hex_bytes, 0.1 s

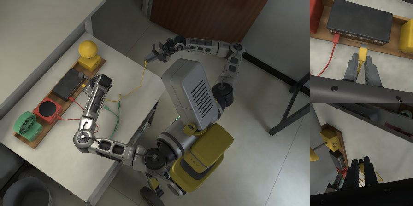R 128 1399 885, -72 69 -9, 69 71 -15, 11. L -184 1412 702, -45 85 27, 51 0 86, 15. Base. Camera 1516, 11 91 41, 99 -12 0

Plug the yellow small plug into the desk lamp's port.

800800800800800800FFF800800800800800800FFF800800800
